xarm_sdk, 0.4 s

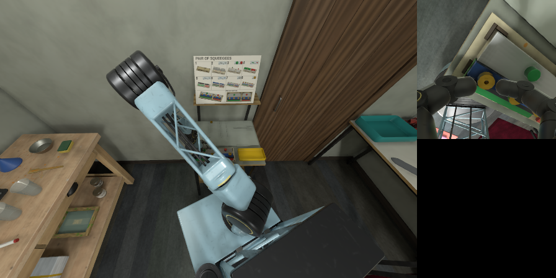R 559 9 48, 1 -11 -99, 14 -98 11, 25, tips 0 -25 158, 30 122 159, 0 23 160, -30 123 158. Camera 9 172 936, 57 -27 -78, -43 -90 0
arm.set_servo_cartesian([559.2, 9.4, 48.0, 173.5, 0.1, 8.3])
arm.set_gripper_position(137)
arm.move_thumb(0.0, -25.3, 158.2)
arm.move_index(30.3, 122.0, 159.3)
arm.move_middle(0.0, 22.5, 160.2)
arm.move_ring(-30.3, 123.3, 158.1)

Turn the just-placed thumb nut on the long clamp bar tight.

arm.set_servo_cartesian([560.4, 8.1, 46.1, 173.6, -0.2, 46.2])
arm.set_gripper_position(132)
arm.move_thumb(0.0, -24.3, 158.2)
arm.move_index(30.3, 124.1, 157.6)
arm.move_middle(0.0, 22.9, 160.8)
arm.move_ring(-30.3, 124.4, 156.7)
